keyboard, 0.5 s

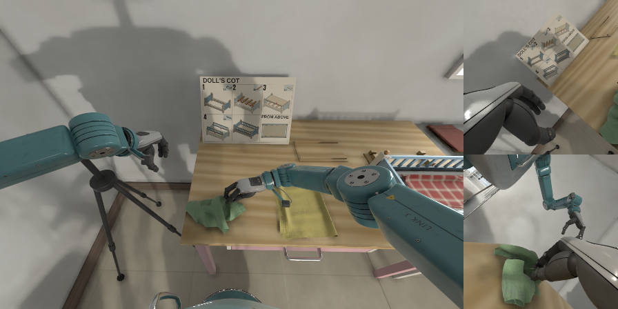R -6 597 310, -63 77 -12, -76 -64 -13, 0, tips 16 41 126, 23 54 127, 3 52 126. L -218 426 350, 0 100 0, -17 0 -99, 40, tips 15 -19 124, 21 -75 126, 4 -74 126. Base. Head 0 49. Camera 1420, 0 75 66, 100 0 0

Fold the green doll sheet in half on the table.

-
